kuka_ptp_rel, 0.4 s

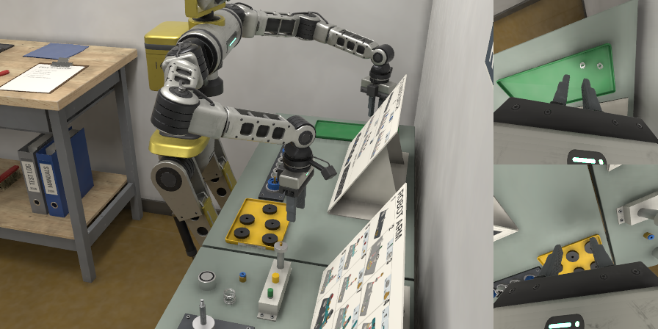R joints 103 80 -122 115 -96 72 -132, 353 -371 93, 0 0 -100, -23 -97 0, 52. L joints 76 43 -88 68 83 -80 82, 538 301 71, -1 0 -100, 83 -56 0, 24. Torso joints 435. Base. Camera 476 -1458 821, -19 85 -48, 98 21 -1

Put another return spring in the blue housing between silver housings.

L: PTP_REL {A1 -2.17, A2 -3.91, A3 0.47, A4 -8.65, A5 -0.31, A6 2.19, A7 -3.87}
